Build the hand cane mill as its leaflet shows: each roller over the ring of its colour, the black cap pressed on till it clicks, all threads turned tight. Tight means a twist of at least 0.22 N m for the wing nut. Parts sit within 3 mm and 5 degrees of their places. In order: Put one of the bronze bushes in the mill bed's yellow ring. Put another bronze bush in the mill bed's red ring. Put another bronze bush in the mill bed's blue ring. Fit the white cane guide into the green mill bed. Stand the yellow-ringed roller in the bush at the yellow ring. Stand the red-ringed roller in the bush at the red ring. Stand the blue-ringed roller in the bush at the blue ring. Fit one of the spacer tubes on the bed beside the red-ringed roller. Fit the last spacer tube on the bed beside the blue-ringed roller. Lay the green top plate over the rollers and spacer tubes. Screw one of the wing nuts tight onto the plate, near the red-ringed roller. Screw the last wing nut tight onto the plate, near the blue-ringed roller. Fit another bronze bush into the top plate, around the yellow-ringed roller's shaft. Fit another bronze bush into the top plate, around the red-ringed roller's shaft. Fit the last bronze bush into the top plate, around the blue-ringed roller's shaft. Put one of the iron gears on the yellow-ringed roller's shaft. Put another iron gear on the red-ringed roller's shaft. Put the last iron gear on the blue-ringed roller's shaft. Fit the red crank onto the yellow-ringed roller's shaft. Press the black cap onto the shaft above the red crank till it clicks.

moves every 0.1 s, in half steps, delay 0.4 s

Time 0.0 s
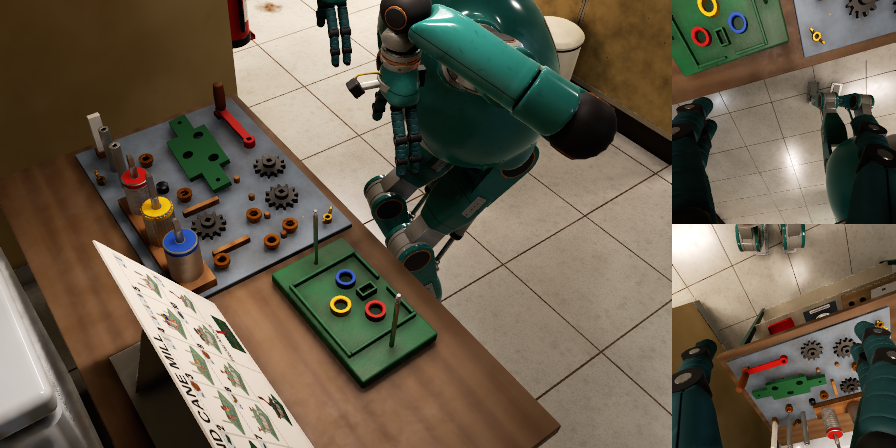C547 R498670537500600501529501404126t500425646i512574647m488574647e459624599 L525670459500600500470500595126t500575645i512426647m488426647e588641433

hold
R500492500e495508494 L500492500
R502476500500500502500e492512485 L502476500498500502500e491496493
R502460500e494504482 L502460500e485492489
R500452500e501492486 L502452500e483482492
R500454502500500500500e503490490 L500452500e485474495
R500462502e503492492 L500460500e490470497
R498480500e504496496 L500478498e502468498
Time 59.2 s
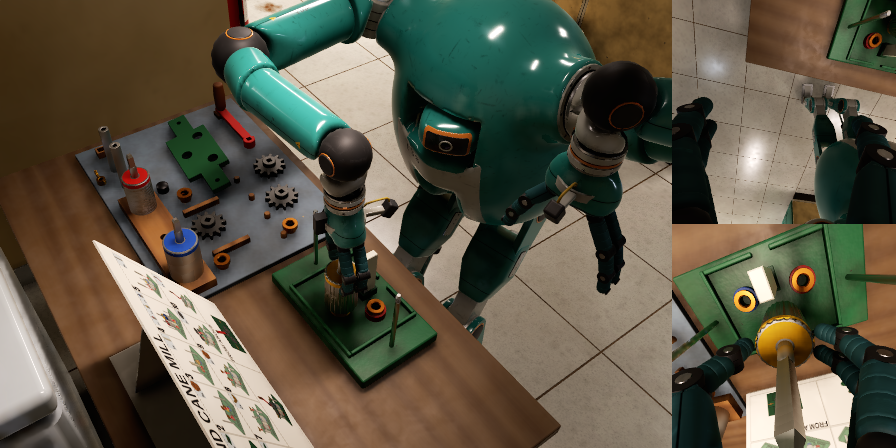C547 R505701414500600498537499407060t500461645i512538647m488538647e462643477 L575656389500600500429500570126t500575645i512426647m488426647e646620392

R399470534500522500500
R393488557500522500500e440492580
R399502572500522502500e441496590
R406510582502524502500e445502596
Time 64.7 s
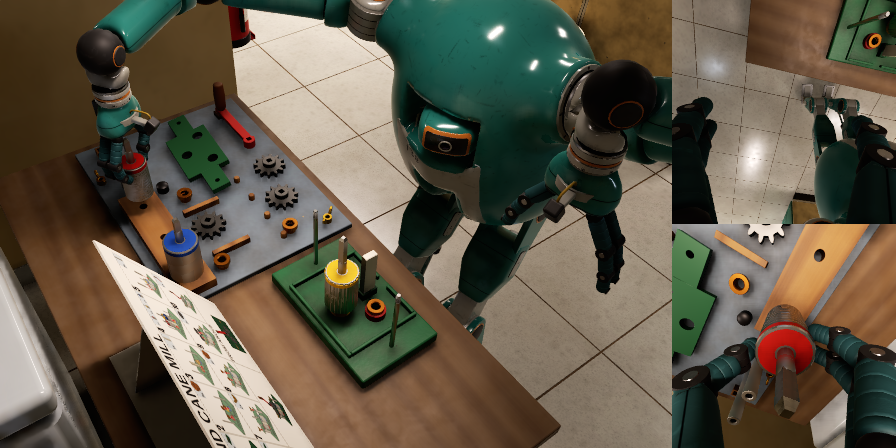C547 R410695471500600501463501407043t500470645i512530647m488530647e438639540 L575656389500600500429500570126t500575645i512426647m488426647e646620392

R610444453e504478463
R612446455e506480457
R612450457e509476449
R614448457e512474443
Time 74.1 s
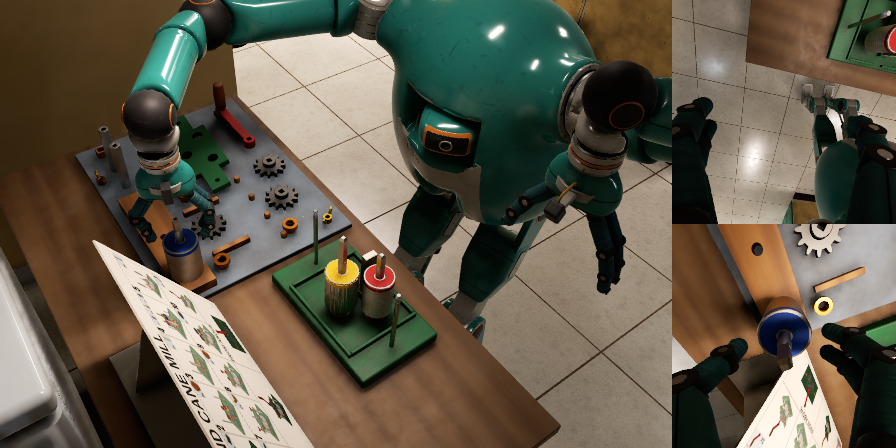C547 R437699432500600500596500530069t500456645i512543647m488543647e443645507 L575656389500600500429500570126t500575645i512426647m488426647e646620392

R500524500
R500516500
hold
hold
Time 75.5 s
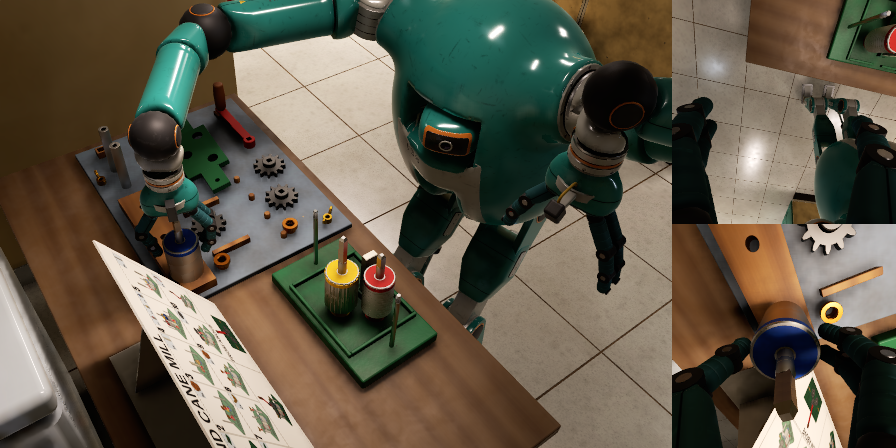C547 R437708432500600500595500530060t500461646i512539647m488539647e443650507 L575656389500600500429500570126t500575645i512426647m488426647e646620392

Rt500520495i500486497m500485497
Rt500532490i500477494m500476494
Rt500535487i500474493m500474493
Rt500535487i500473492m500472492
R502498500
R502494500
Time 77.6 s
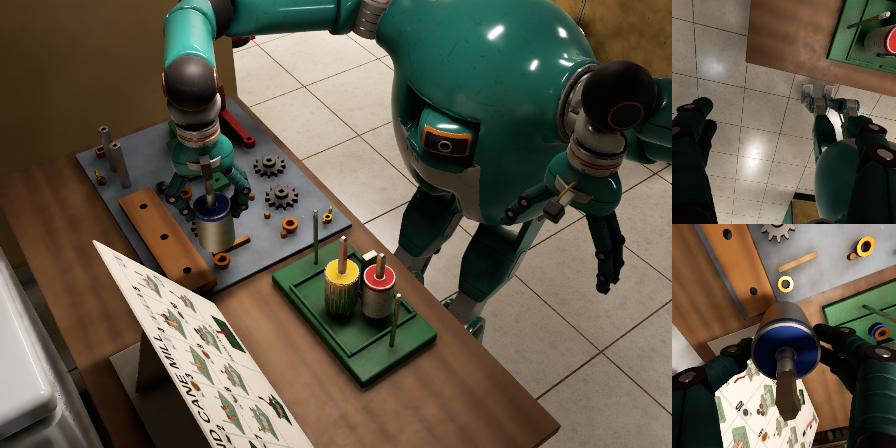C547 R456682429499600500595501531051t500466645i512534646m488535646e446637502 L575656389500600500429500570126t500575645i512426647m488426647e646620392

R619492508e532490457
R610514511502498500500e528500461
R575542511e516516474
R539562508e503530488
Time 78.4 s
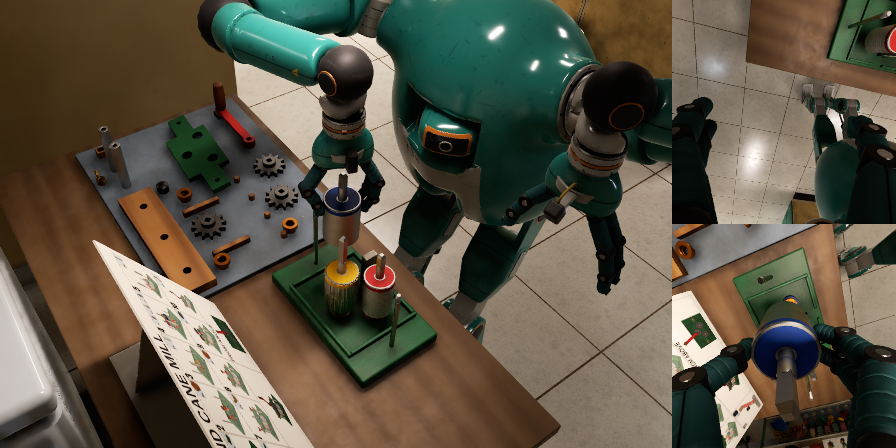C547 R506682429499600500595501532051t500466645i512534646m488535646e457635484 L575656389500600500429500570126t500575645i512426647m488426647e646620392

R500508500e498506502
Re498498502
hold
hold
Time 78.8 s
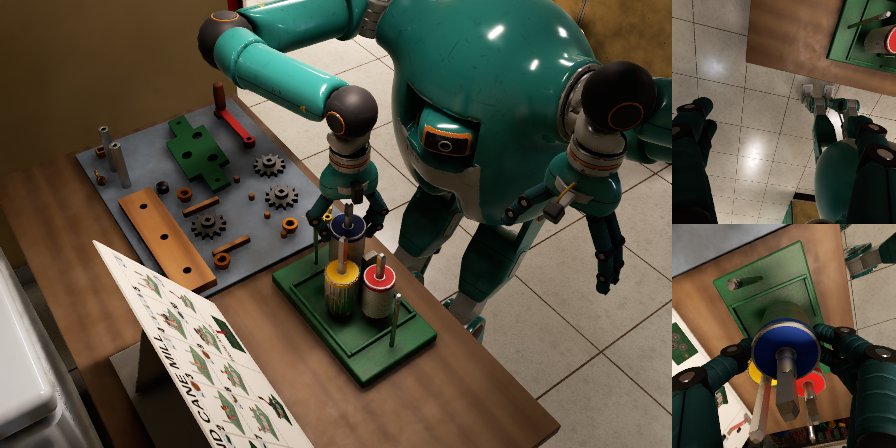C547 R507694429500600501595500532051t500466645i512534646m488535646e457641483 L575656389500600500429500570126t500575645i512426647m488426647e646619392

hold
hold
R502488502
R502486502
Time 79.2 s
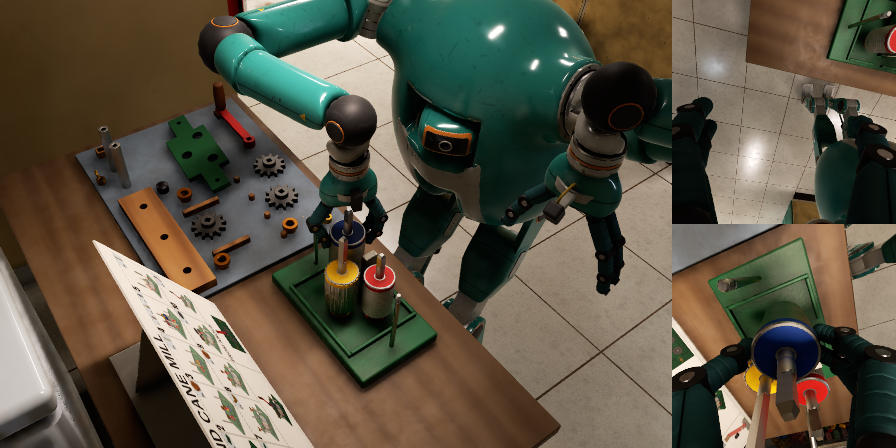C547 R507697429500600501595500533051t500466645i512534646m488535646e456643484 L575656389500600500429500570126t500575645i512426647m488426647e646619392

hold
hold
hold
R502492502
R502496502498500498500
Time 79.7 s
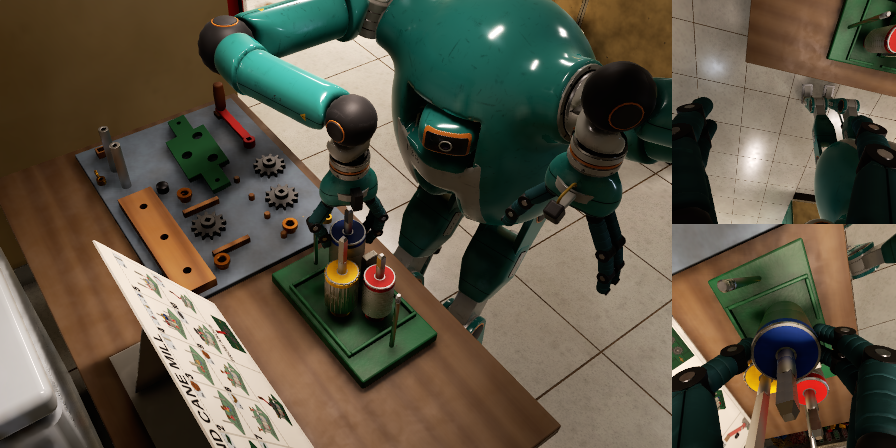C547 R507697429500600501595500533051t500466645i512534646m488535646e456642483 L575656389500600500429500570126t500575645i512426647m488426647e646619392

R500498502
R500498500
R500498500
R502500502
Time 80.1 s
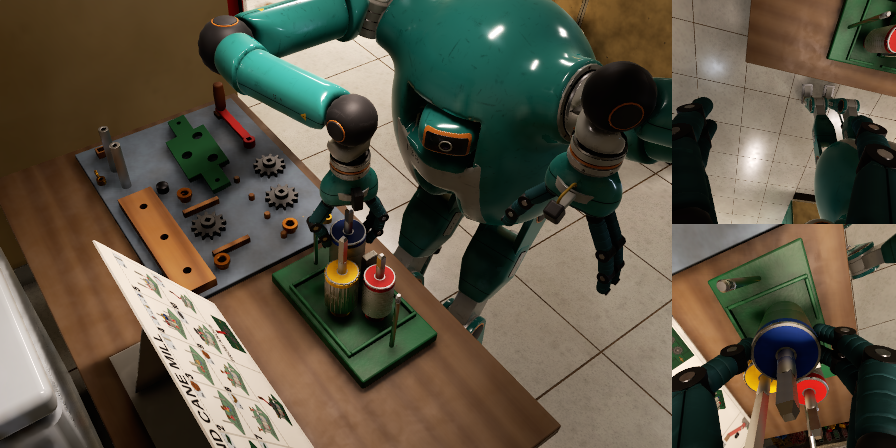C547 R507697429500600500595500533051t500466645i512534646m488535646e456643484 L575656389500600500429500570126t500575645i512426647m488426647e646619392

R500500502
R500500502
R502498500
R502498500
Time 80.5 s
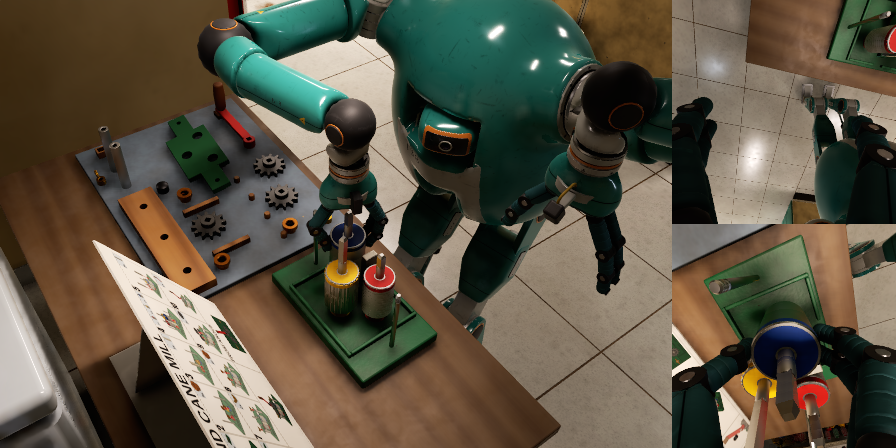C547 R507699429500600500595500533051t500466645i512534646m488535646e456644484 L575656389500600500429500570126t500575645i512426647m488426647e646619392

R502500500
R500500502e500498500
R500500502e500498500
R500498502
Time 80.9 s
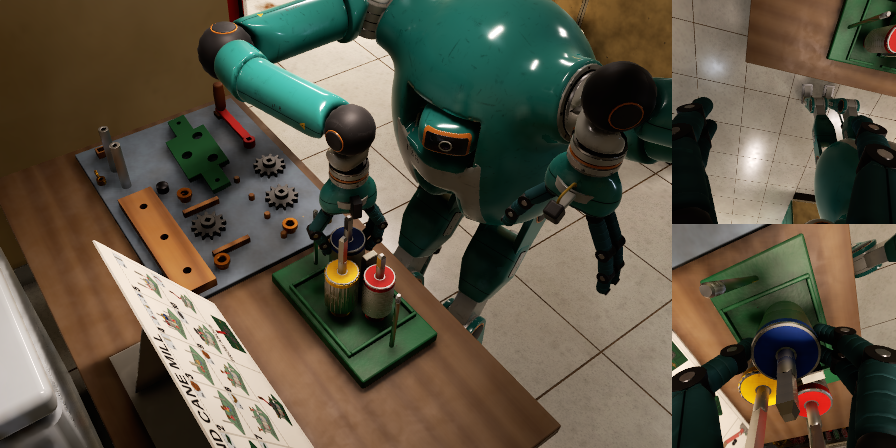C547 R507702429501600500595500533051t500466645i512534646m488535646e456646484 L575656389500600500429500570126t500575645i512426647m488426647e646619392

R502496502
hold
hold
R500500500t500518495i500486497m500486497
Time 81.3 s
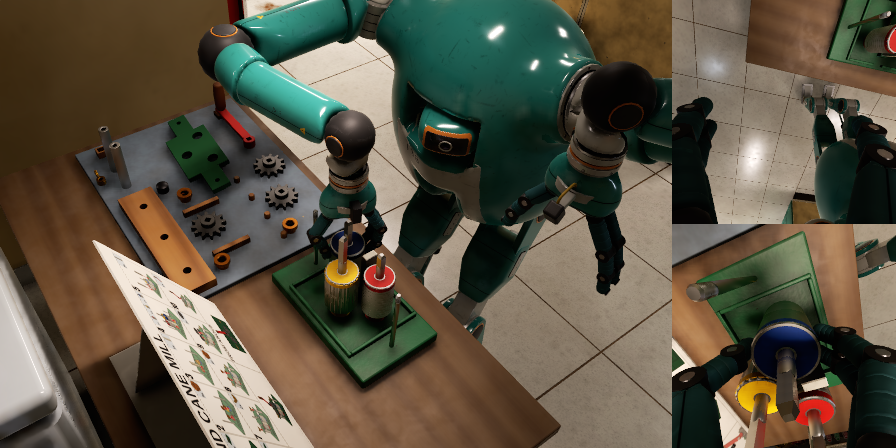C547 R507704429500600500595500533051t500466645i512534646m488535646e456647484 L575656389500600500429500570126t500575645i512426647m488426647e646620392

Rt500501500i500500501m500500501
R500498502t500498500i500501500m500501500
R500496502t500498500i500502500m500502500
R500496500t500497500i500503500m500503500
R500494500t500493500i500508500m500508500
R500486502t500492500i500507500m500506500
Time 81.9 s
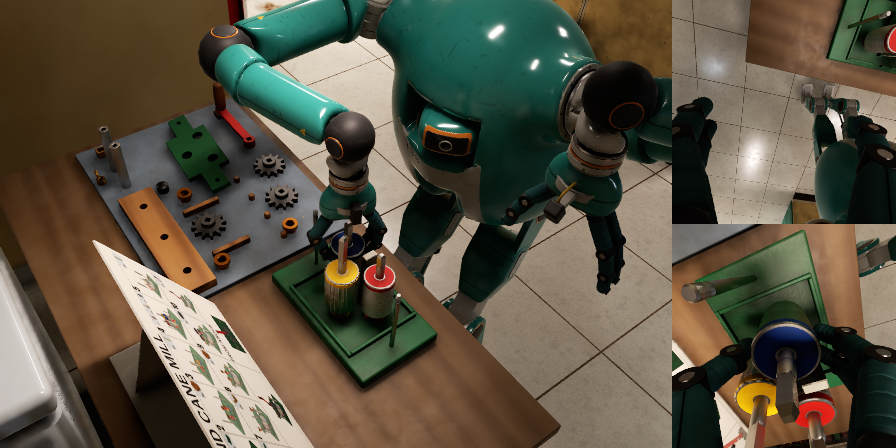C547 R507704429501600499595500533054t500465645i512536647m488536647e456647484 L575656389500600500429500570126t500575645i512426647m488426647e646619392

R500476502t500495500i500504500
R500468500m500501500
R500468500500500502500
R500480500
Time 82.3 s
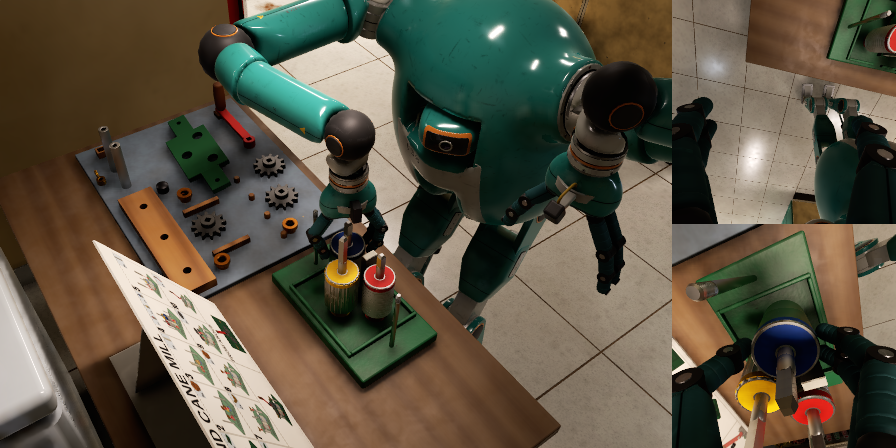C547 R507703429501600500595499533061t500461645i512539647m488539647e456646484 L575656389500600500429500570126t500575645i512426647m488426647e646620392

hold
hold
hold
hold
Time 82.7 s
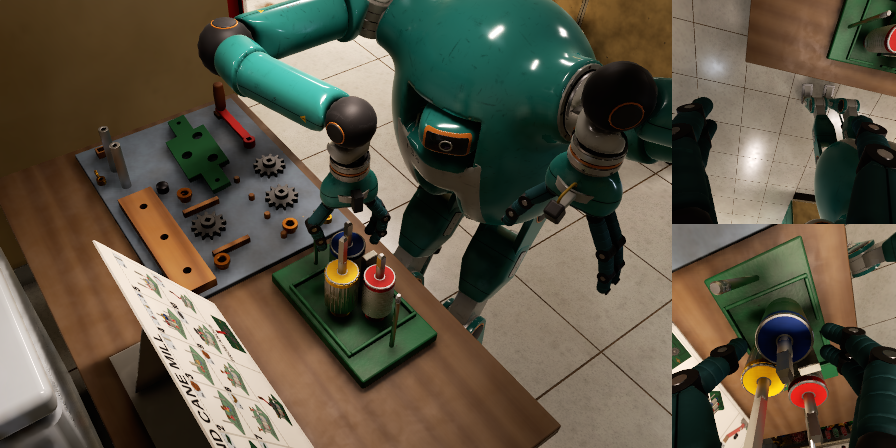C547 R507697429500600500595500533070t500456645i512543647m488543647e456643484 L575656389500600500429500570126t500575645i512426647m488426647e646620392

R500500500
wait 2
R500478500t500509500i500492500m500492500e502480500
R500450500t500512500i500488500m500488500
R496424504500502500500t500512500i500488500m500488500
R489412513502506500500t500512500i500488500m500488500
R458428542500512500500t500502500i500499500m500499500
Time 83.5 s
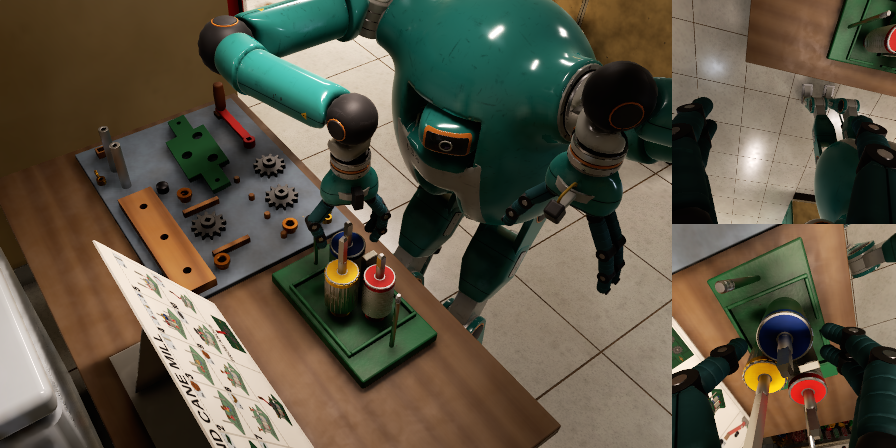C547 R507696429500600500595500533069t500456645i512543647m488543647e456643484 L575656389500600500429500570126t500575645i512426647m488426647e646620392

R425458574500518500500t500509498i500492498m500492498e446480588
R404490586500520500500t500503500i500496500m500496500e440494608
R398510582502522500500t500504500i500495500m500495500e445506616
R395522575502522500500i500499500m500499500e455518615
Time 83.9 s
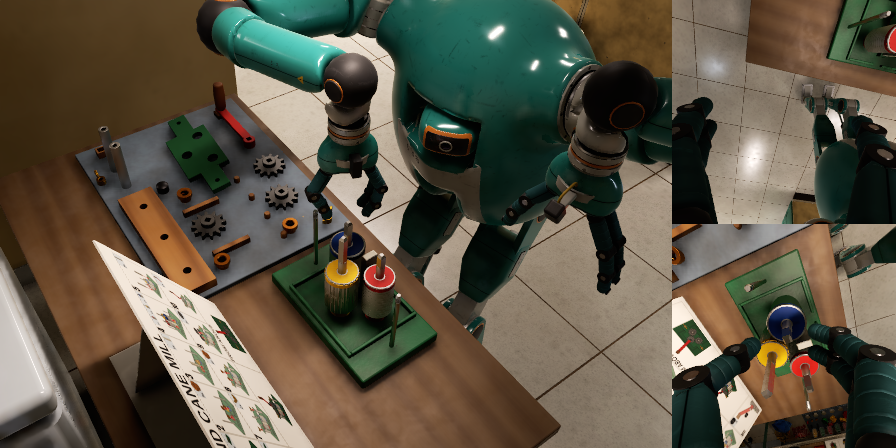C547 R503678433500600500596501528040t500471645i512529647m488529647e454632489 L575656389500600500429500570126t500575645i512426647m488426647e646620392

R390526569502522500500t500513496i500490497m500490497e467516614
R386526563500522500500t500501500i500498500m500498500e479510613
R385528562500520500500t500507498i500493499m500493499
R385524556500520502500t500495502i500503501m500502501
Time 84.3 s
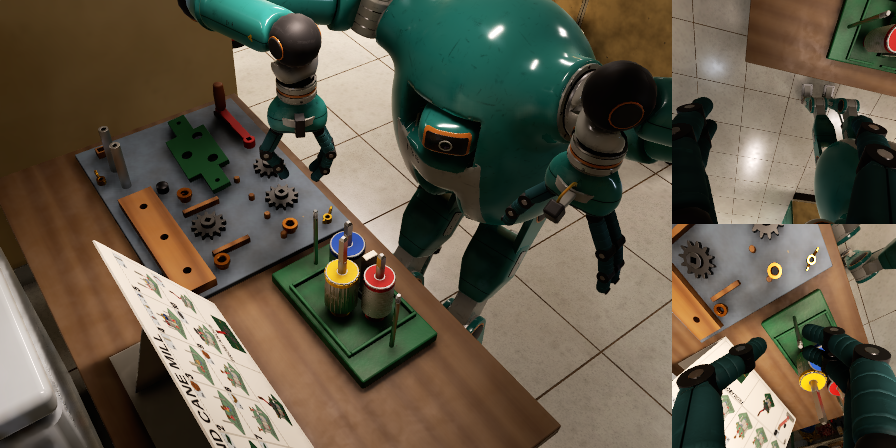C547 R481679451500600500599500512032t500475645i512525647m488525647e442634514 L575656389500600500429500570126t500575645i512426647m488426647e646620392

R383528554502522502500m500502501
R381524554502522500500
R381524552500522500500i500502501
R380524550500522502500e506502546
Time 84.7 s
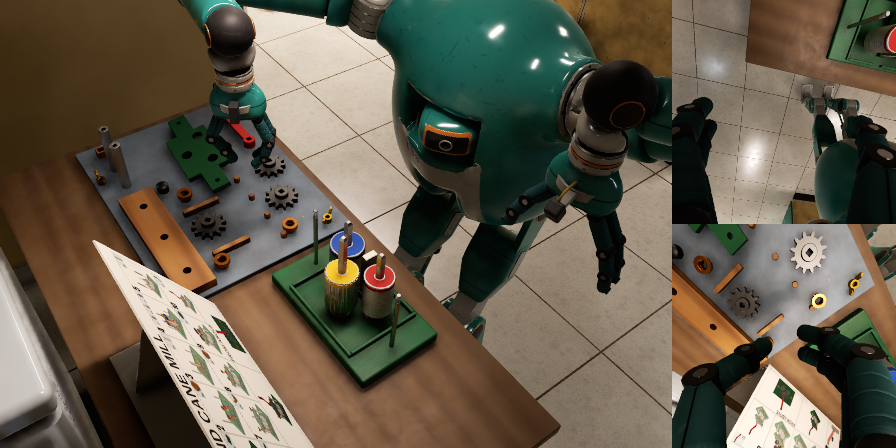C547 R456685465500600499600500496021t500481644i512519646m488519646e439636537 L575656389500600500429500570126t500575645i512426647m488426647e646619392

R380522550500520502500e507496533
R380520550500520502500
R382520548500522502500
R398526542500520500500
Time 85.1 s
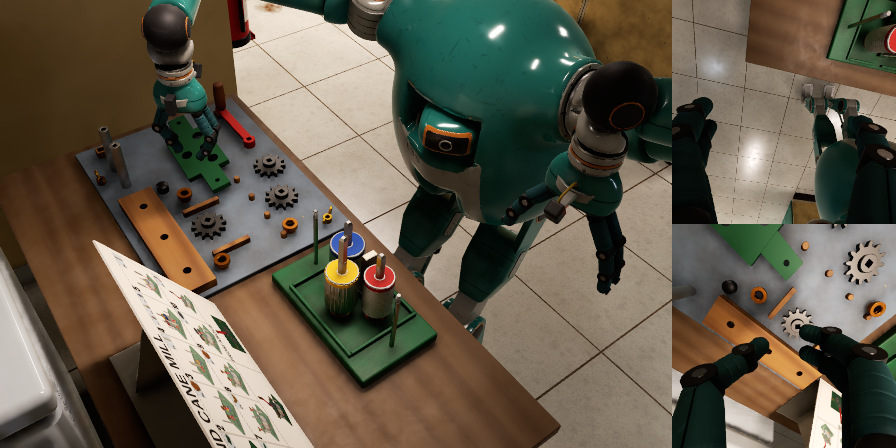C547 R430691476501600500598499479028t500477645i512523647m488522647e440638550 L575656389500600500429500570126t500575645i512426647m488426647e646620392

R413518535500516502500
R434514527500512502500
R456512518500508502500
R479506508
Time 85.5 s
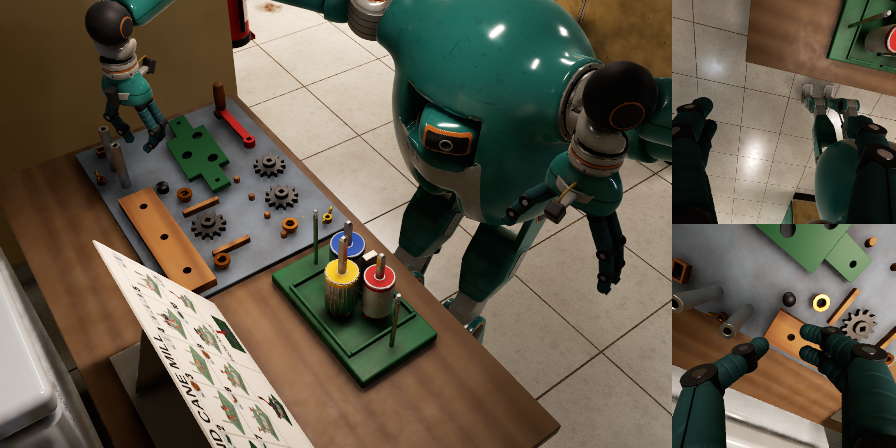C547 R405695487501600500593499464028t500477645i512523647m488522647e440639552 L575656389500600500429500570126t500575645i512426647m488426647e646619392

R494502501
hold
R500500500
R500502500
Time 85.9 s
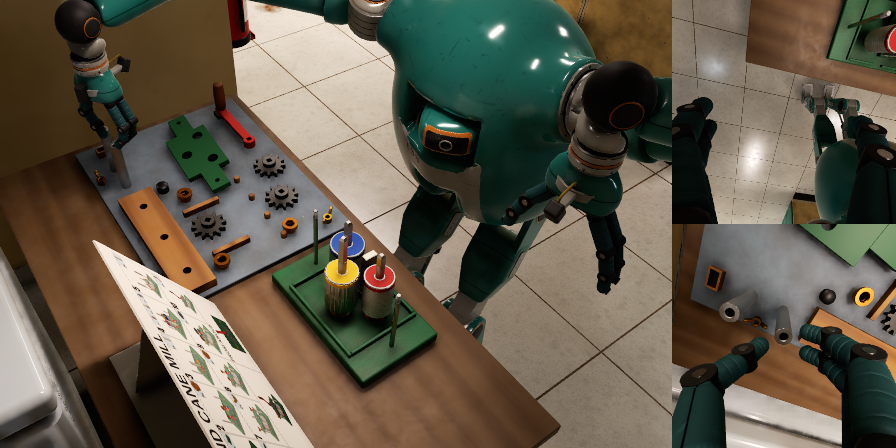C547 R394698492500600500591500458028t500477645i512523647m488522647e440641551 L575656389500600500429500570126t500575645i512426647m488426647e646619392

R500512500
R500526500
R500540500
R502548500
R502550500
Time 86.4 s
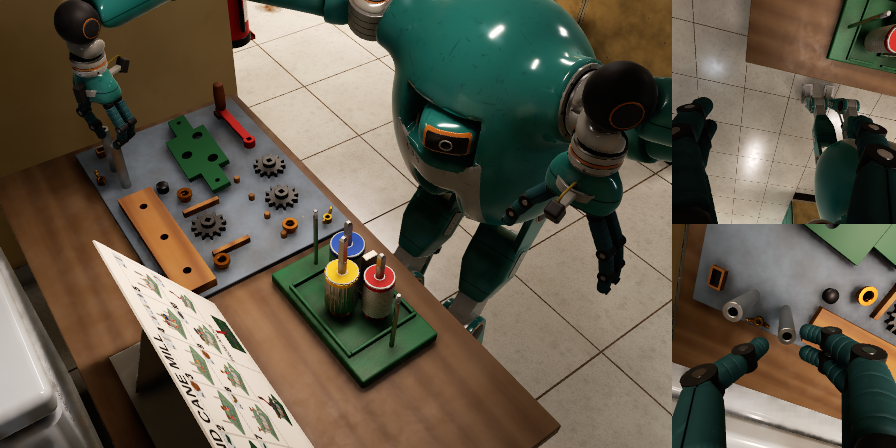C547 R394698491500600500591500458028t500477645i512523647m488522647e440642551 L575656389500600500429500570126t500575645i512426647m488426647e646619392

R500546500
R500536500
R500526500500502500500
R500514500e498500496
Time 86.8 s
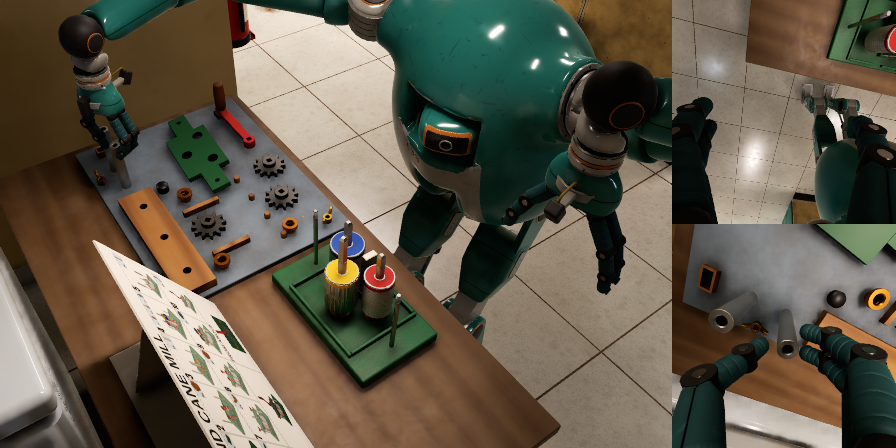C547 R394707492500600500591500458028t500477645i512523647m488522647e439645551 L575656389500600500429500570126t500575645i512426647m488426647e646619392

Re500496500
hold
hold
Rt500504500i500495500m500496500
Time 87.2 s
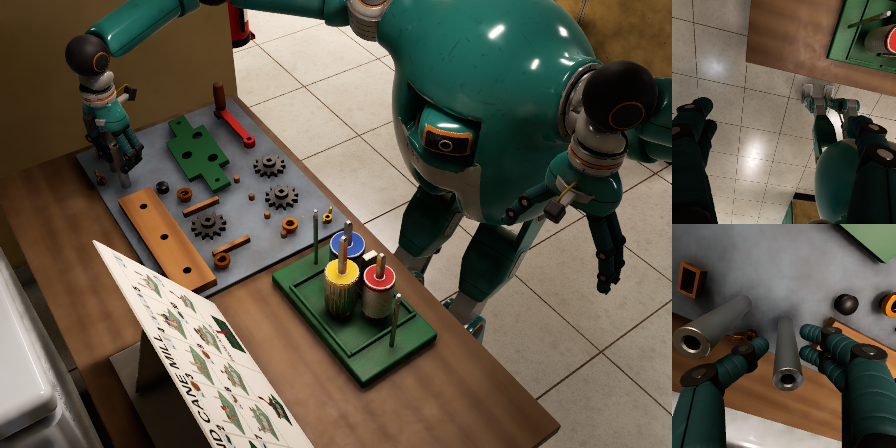C547 R394715492500600501591500458028t500477645i512523647m488522647e439647550 L575656389500600500429500570126t500575645i512426647m488426647e646619392

Rm500495500
Rt500504500i500494500m500495500
Rt500504500i500494500m500495500
Rt500504500i500494500m500495500
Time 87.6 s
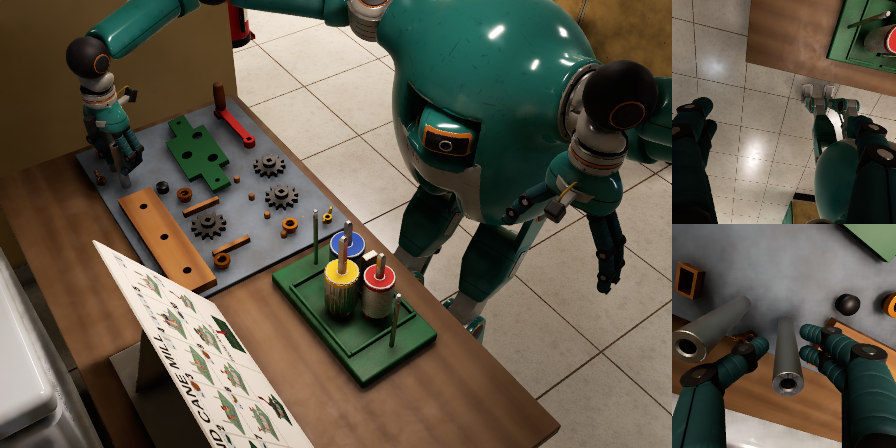C547 R394715492500600500591500458028t500477645i512523647m488522647e439647551 L575656389500600500429500570126t500575645i512426647m488426647e646620392

Rt500504500i500494500m500495500
Rt500504500i500494500m500495500
Rt500500501i500494500m500494500
Rt500502499i500497499m500498499
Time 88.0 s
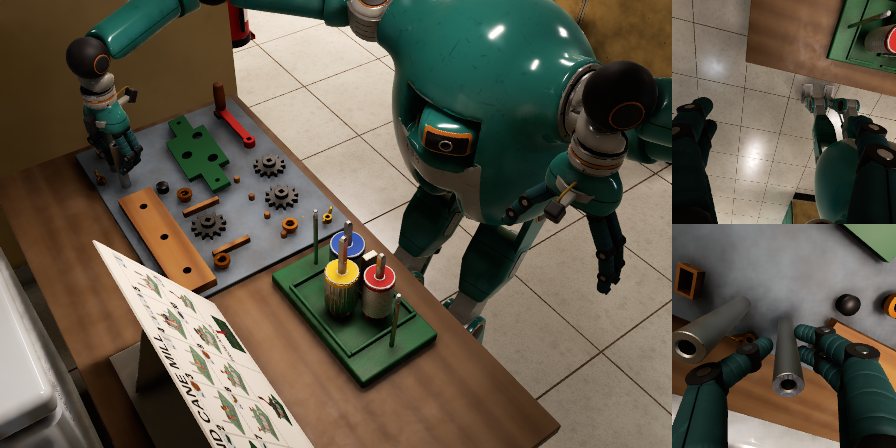C547 R394715492500600500591500458017t500482645i512516647m488516647e439647551 L575656389500600500429500570126t500575645i512426647m488426647e646620392

Rt500509496i500493496m500494497
Rt500517492i500489494m500490495
Rt500518492i500488494m500489495
R500496500i500488495
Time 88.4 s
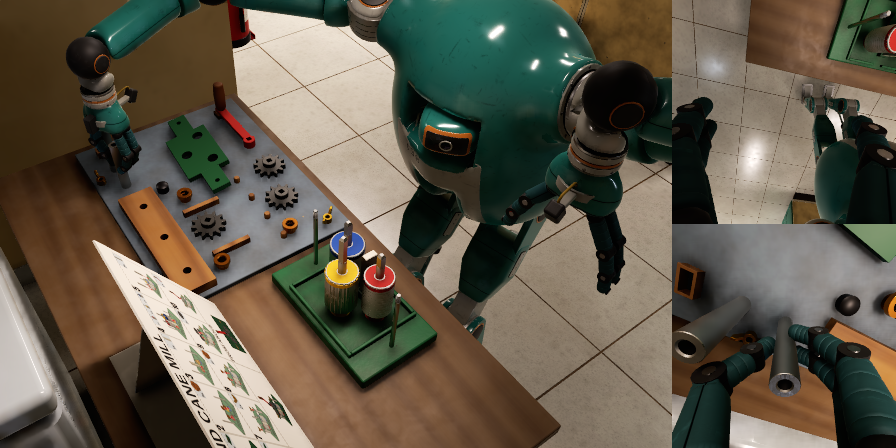C547 R394715492500600500591500458011t500483646i512511648m488512647e439647551 L575656389500600500429500570126t500575645i512426647m488426647e646619392

R500476500i500487495m500488495
R502450500t500515493
R509428491
R524416478
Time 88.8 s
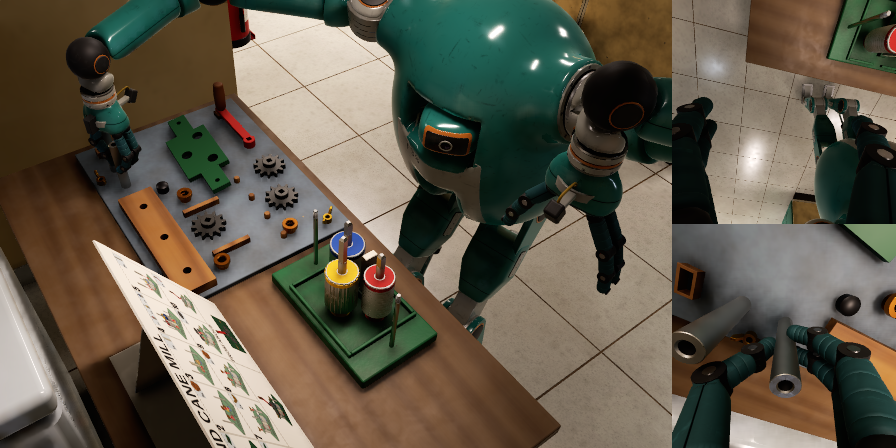C547 R394715492500600500591500458008t500486645i512511646m488511646e439647551 L575656389500600500429500570126t500575645i512426647m488426647e646620392

R551420451
R575434426e497474466
R588450415502502498500e495480454
R592458413e495490444
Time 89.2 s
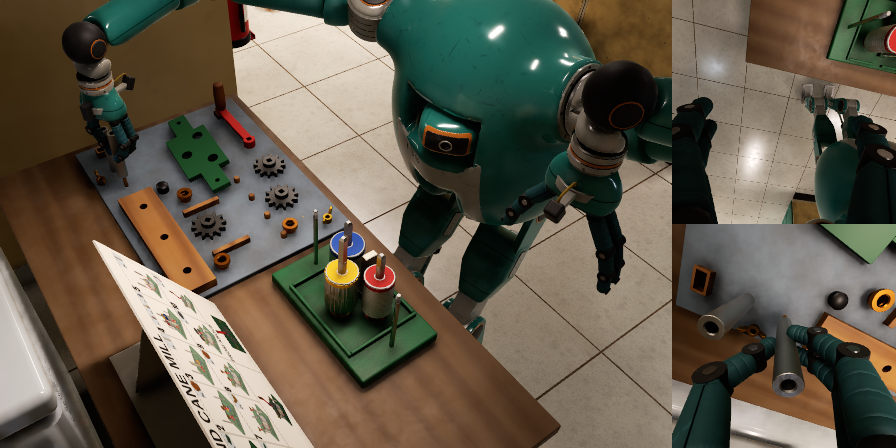C547 R395705491500600500591500458007t500486645i512511647m488511646e440644551 L575656389500600500429500570126t500575645i512426647m488426647e646619392

R594462410e496494436
R594464410e499492430
R596468410498502500500e503490427
R598474410e508488421
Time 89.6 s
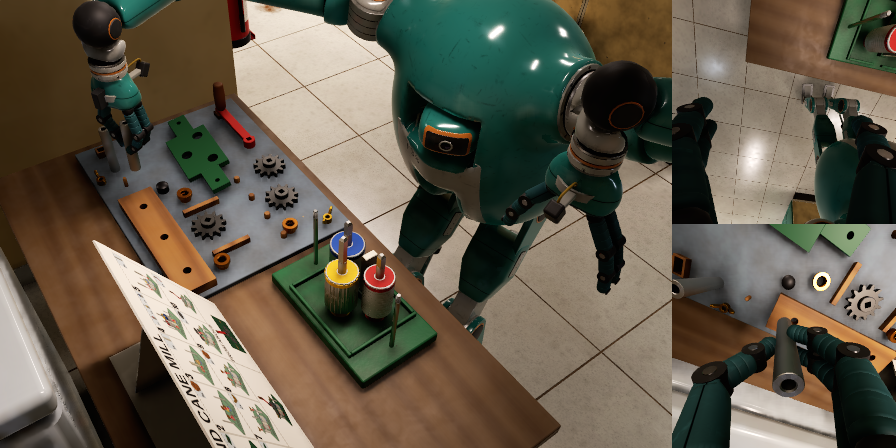C547 R412689474500600501590500457007t500486645i512511647m488511646e439638542 L575656389500600500429500570126t500575645i512426647m488426647e646620392

R600478412e513490410
R600476412500502498500e519488412
R600482416
R602480416
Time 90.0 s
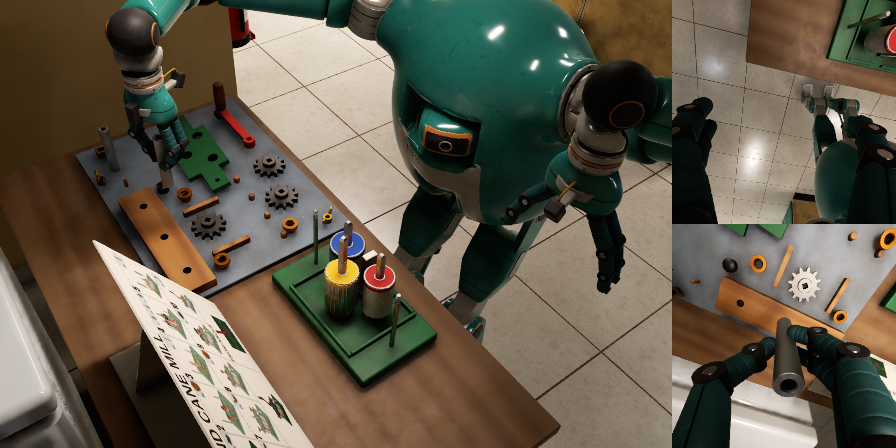C547 R433682454500600500590501456007t500486645i512511647m488511646e439636525 L575656389500600500429500570126t500575645i512426647m488426647e646619392

R607484419
R609488421500502500500
R609488423e558484412
R611490427e564482417
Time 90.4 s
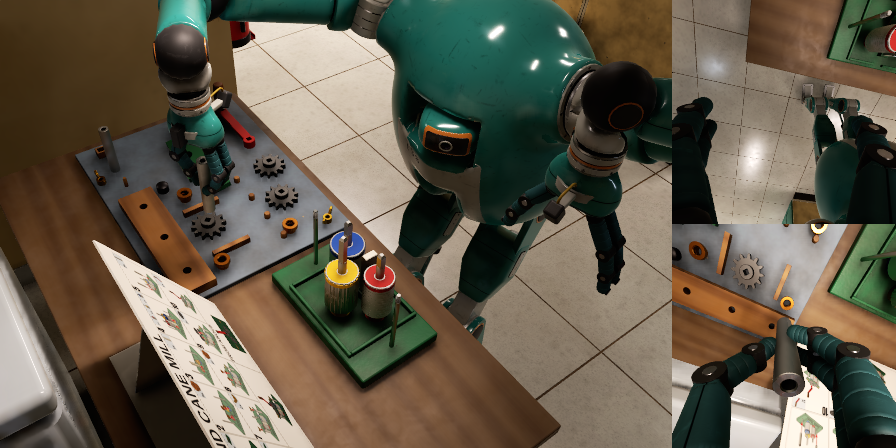C547 R455677435500600501589500455007t500486645i512511647m488511646e445634505 L575656389500600500429500570126t500575645i512426647m488426647e646620392

R616494432e569488423
R618498436500502498500e577492424
R619498440
R617498446
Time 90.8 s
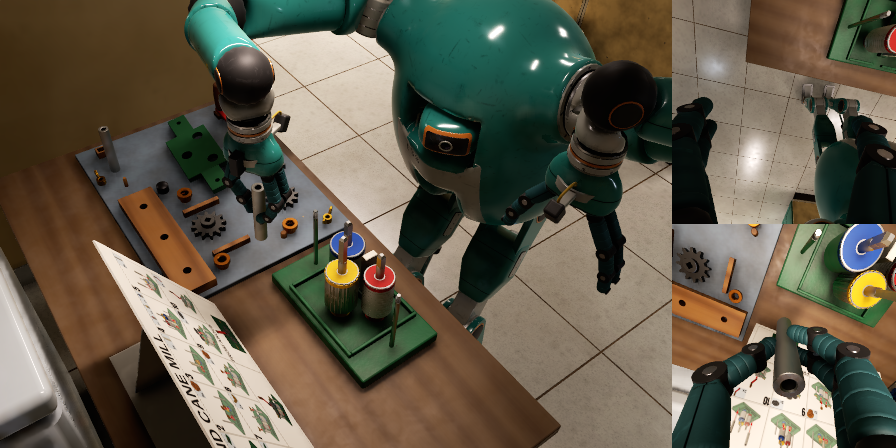C547 R476675420500600501589501454007t500486645i512511647m488511646e454632489 L575656389500600500429500570126t500575645i512426647m488426647e646619392

R608502455
R593502465498502500500
R570504477
R549504485
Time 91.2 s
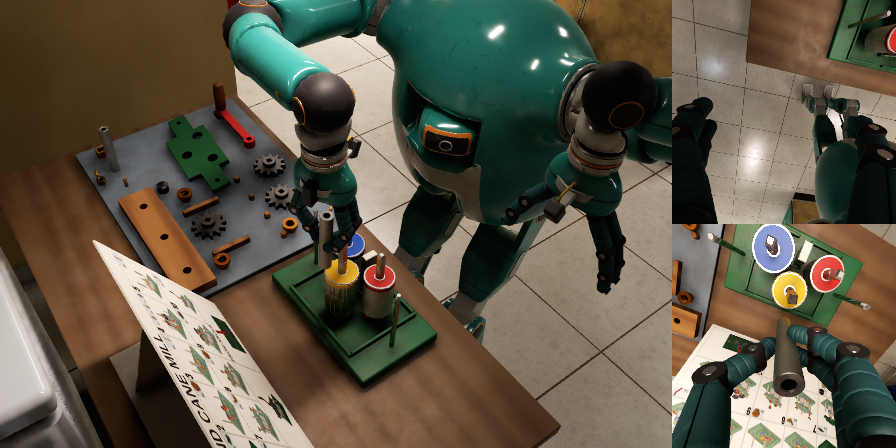C547 R505674404500600501588500453007t500486645i512511647m488511646e476630468 L575656389500600500429500570126t500575645i512426647m488426647e646619392

R525504493
hold
hold
R498500500
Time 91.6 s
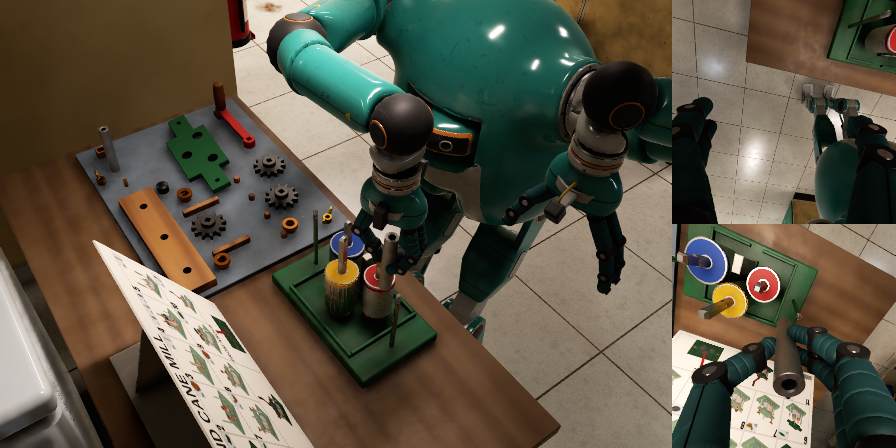C547 R523674397500600500588500452007t500486645i512511647m488511646e490630461 L575656389500600500429500570126t500575645i512426647m488426647e646619392

hold
hold
R500500498500500498500
R502502496500500496500
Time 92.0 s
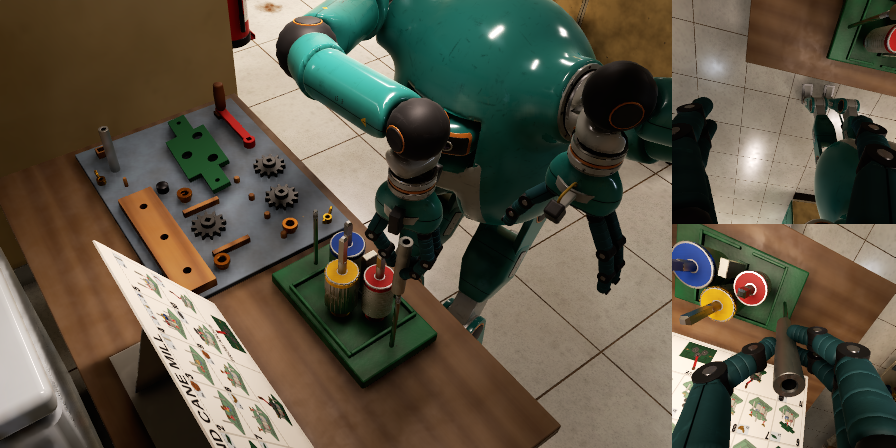C547 R525675396500600500588500452007t500486645i512511647m488511646e490630461 L575656389500600500429500570126t500575645i512426647m488426647e646619392

R502504498500500496500
R502508498
R500510500
R500510500
R500510500
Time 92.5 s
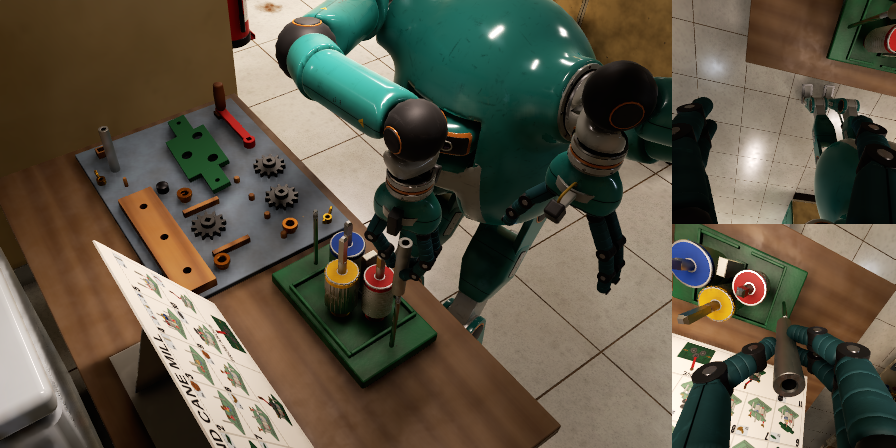C547 R526675396502600500588498452007t500486645i512511647m488511646e490630461 L575656389500600500429500570126t500575645i512426647m488426647e646619392

R500510500
R500510500e498500500
R500510500e498500500
R500508500e498500500
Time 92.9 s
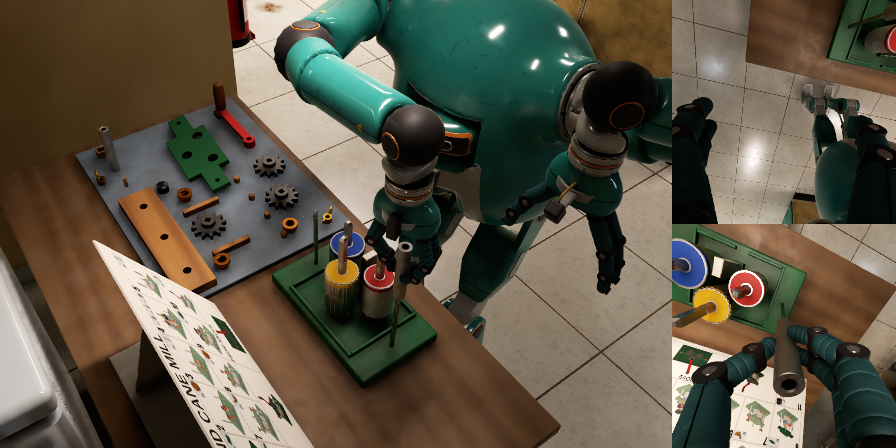C547 R526677396502600500588498452007t500486645i512511647m488511646e489632461 L575656389500600500429500570126t500575645i512426647m488426647e646619392

R500508500
R500506500
R500504500
hold
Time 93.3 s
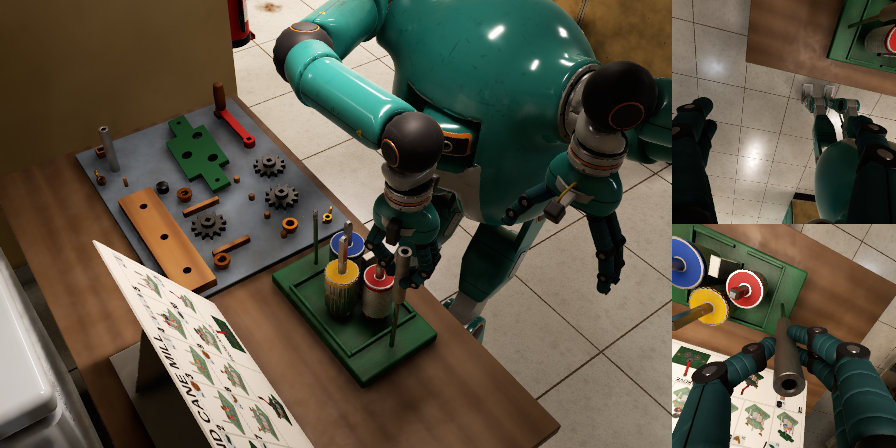C547 R526680396502600500588498452007t500486645i512511647m488511646e489632461 L575656389500600500429500570126t500575645i512426647m488426647e646620392

hold
hold
R500512500
R500524500
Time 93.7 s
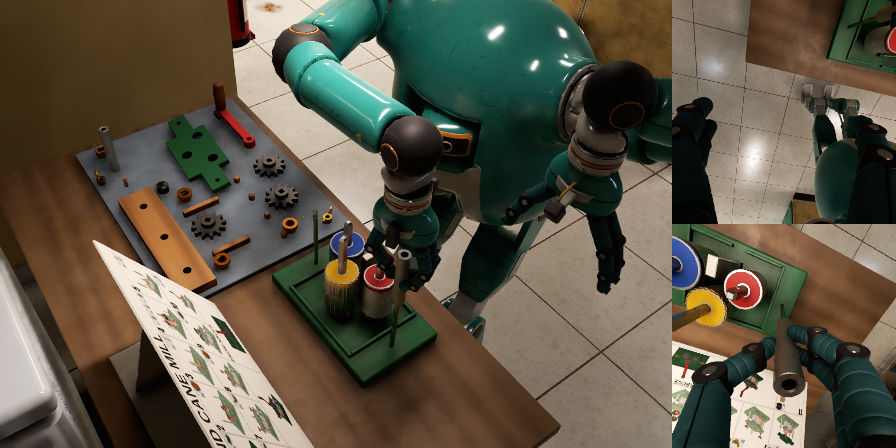C547 R526681396502600500588498452007t500486645i512511647m488511646e489633461 L575656389500600500429500570126t500575645i512426647m488426647e646620392

R500536500
R500542500
R500548500
R500554502
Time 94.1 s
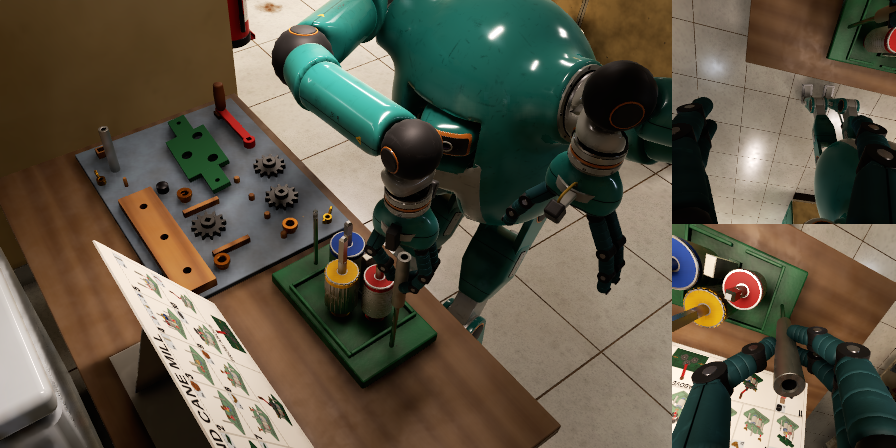C547 R526683396502600500588498452007t500486645i512511647m488511646e488633461 L575656389500600500429500570126t500575645i512426647m488426647e646620392

R502558500
R500558500
R502552500
R502546500e498520502
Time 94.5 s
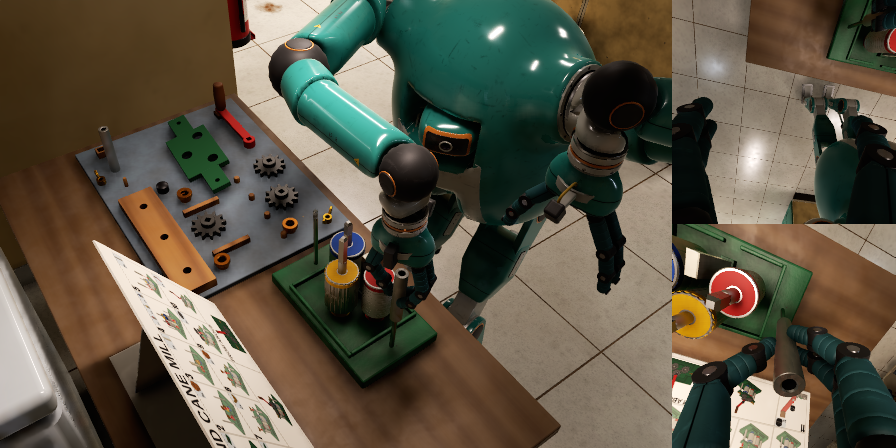C547 R526694396502600500588498453007t500486645i512511647m488511646e487640461 L575656389500600500429500570126t500575645i512426647m488426647e646620392

R500540500e500514500
R500532500
R500524500
R500514500i500486493m500489495
